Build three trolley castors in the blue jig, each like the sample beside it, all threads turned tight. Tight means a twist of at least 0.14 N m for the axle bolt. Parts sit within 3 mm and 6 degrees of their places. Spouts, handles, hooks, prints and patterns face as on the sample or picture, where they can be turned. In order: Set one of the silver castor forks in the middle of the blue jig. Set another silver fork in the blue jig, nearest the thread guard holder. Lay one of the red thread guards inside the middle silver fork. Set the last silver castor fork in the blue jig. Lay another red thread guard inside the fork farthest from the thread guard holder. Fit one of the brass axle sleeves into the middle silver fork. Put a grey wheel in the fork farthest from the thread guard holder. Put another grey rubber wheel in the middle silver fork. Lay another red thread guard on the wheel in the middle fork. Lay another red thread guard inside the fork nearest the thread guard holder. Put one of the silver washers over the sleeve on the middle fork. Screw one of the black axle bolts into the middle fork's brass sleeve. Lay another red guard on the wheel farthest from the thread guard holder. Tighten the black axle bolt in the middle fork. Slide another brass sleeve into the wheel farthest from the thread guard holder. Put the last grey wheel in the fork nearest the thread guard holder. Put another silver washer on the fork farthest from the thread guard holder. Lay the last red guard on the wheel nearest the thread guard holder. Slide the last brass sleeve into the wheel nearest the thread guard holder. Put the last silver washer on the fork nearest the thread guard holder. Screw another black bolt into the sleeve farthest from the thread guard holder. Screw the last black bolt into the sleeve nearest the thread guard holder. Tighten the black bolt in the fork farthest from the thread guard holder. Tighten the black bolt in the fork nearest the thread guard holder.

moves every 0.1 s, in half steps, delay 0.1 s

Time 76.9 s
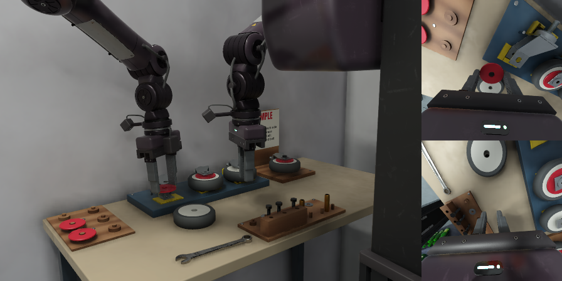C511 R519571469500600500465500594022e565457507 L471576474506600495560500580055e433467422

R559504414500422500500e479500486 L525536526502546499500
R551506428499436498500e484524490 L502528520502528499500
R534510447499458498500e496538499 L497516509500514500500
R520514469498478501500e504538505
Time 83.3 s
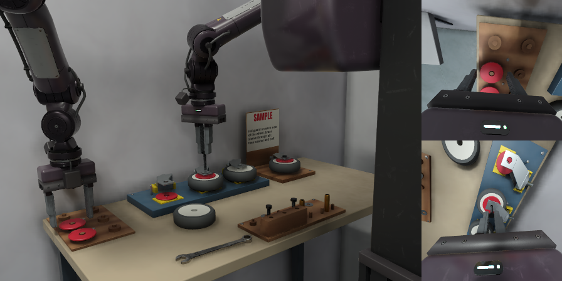C511 R493563507500600500414500551011e560458503 L419587456500600500582500557068e429468400

R504510499 L504500499
L504498499
R504500499
hold
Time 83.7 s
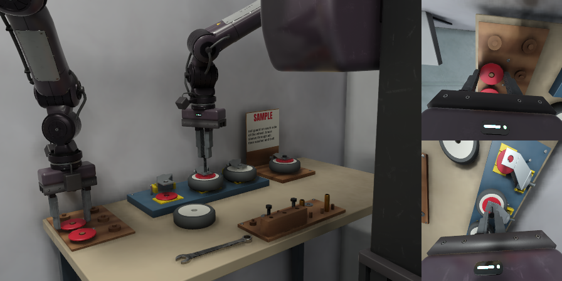C511 R493566507500600500414500551011e559459503 L419589456500600500582500557056e429469401

L502498499500500500495
hold
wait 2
R504512499
R504526499
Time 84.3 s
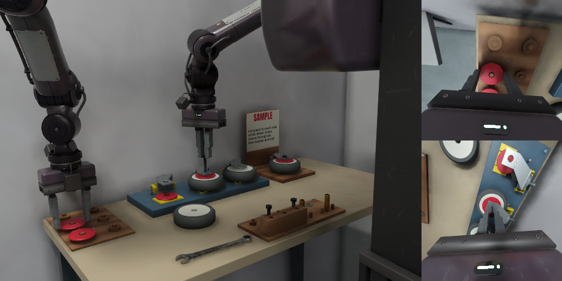C511 R493566507500600500414500551011e559459503 L419589456500600500582500557055e429469401

R504534499
R504534499
R504528499e496536493
R504516499500506500500e499534496
